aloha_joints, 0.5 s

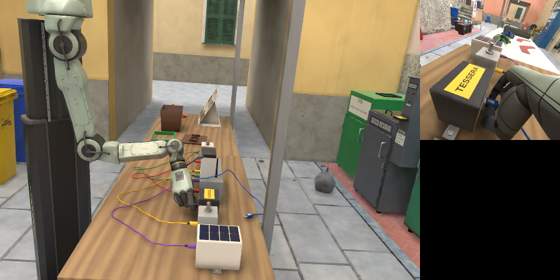R joints -55 5 93 -42 -84 104, 486 326 34, 28 24 -93, 74 -67 5, 4, tips 21 40 128, 24 72 131, 8 54 75, -14 52 67. Torso joints 734. Base. Camera 1423 -451 697, -71 64 -29, 65 76 7
[-0.957, 0.086, 1.618, -0.735, -1.458, 1.807, 0.03, 0.021, 0.040, 0.128, 0.024, 0.072, 0.131, 0.008, 0.054, 0.075, -0.014, 0.052, 0.067, 0.734, 0.000, 0.000, 0.000]

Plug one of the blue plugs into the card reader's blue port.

[-0.959, 0.035, 1.670, -0.728, -1.458, 1.855, 0.10, 0.020, 0.035, 0.128, 0.023, 0.077, 0.131, 0.008, 0.054, 0.075, -0.014, 0.052, 0.067, 0.734, 0.000, 0.000, 0.000]
